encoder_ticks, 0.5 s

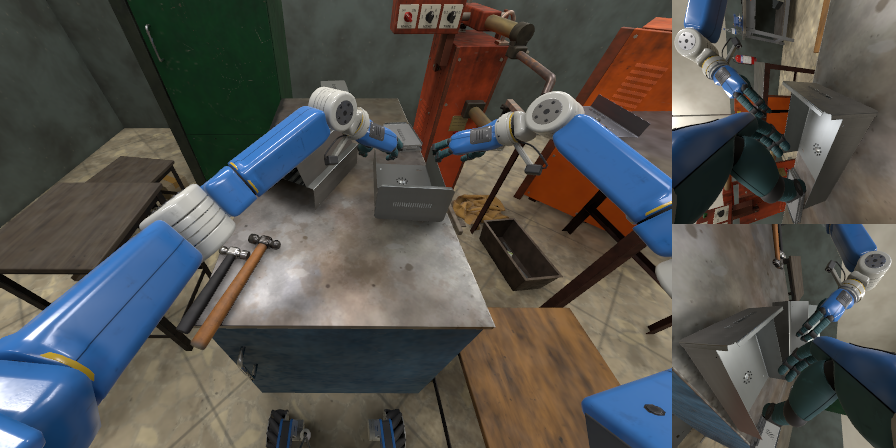R joints 52 63 -34 78 99 -56 -85, 720 -300 864, 64 -5 -77, 9 100 0, 47, tips 15 16 124, 21 78 125, 4 77 125. L joints 72 16 -41 62 65 -55 -63, 736 -109 864, 64 -6 -76, 9 100 0, 47, tips 15 -16 124, 21 -78 126, 5 -77 125. Torso joints 431. Base. Head 0 46. Camera 135 -2 1223, 70 0 -72, 0 -100 0
2639,2760,1661,2932,3179,1411,1078,47,15,16,124,21,78,125,4,77,125,2868,2229,1586,2751,2786,1418,1335,47,15,-16,124,21,-78,126,5,-77,125,431,0,0,2048,2048,2569

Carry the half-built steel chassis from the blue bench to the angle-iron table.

2625,2749,1660,2920,3177,1422,1059,37,15,21,124,21,73,125,4,72,125,2857,2219,1582,2734,2784,1436,1319,38,15,-21,124,21,-73,126,4,-73,125,431,0,0,2048,2047,2569
